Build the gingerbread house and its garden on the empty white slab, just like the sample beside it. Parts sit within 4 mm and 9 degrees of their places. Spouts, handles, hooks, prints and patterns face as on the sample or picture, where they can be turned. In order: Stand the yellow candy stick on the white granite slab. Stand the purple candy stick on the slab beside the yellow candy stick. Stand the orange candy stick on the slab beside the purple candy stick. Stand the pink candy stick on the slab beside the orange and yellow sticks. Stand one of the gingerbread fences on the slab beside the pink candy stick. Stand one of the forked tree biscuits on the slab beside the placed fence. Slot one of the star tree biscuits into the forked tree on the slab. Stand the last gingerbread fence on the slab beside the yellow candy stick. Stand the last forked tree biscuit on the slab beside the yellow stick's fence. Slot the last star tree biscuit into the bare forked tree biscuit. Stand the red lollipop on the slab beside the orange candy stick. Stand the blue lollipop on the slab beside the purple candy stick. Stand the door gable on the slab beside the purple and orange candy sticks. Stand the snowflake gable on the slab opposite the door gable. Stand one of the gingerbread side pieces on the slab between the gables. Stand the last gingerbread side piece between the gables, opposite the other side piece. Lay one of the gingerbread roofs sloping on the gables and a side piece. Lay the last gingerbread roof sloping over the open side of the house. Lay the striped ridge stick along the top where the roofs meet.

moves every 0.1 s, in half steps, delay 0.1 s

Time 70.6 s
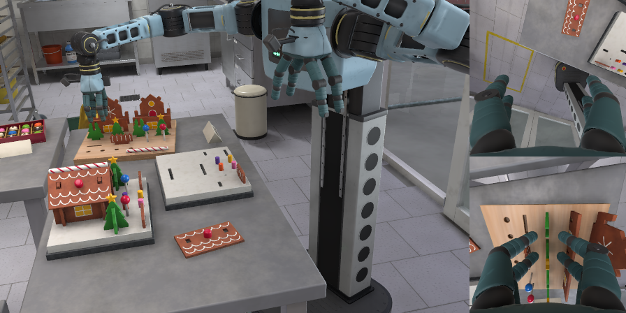C524 R389616594500600500490500600030t519477631i519523631m481523631r481477631e450554641 L530566455500600500445500583112t519566631i519434631m481434631r481566631e600542449

R504498498
hold
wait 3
R502514502t499504500i500494499m500496500r500504500
R502532500i500494499
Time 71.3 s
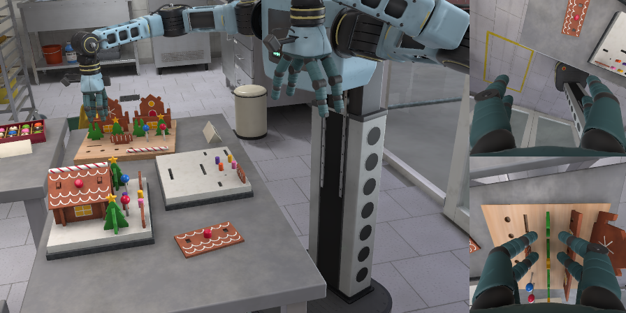C524 R390616594500600500491500600030t519477631i519523631m481523631r481477631e450554641 L530566455500600500445500583112t519566631i519434631m481434631r481566631e600542449

R502556500t500504500i500495500r500504500
R504568500t500504500i500496500m500496500r500504500
R504560500t500504500i500496500m500496500r500504500
R504542500t500504500i500496500r500504500
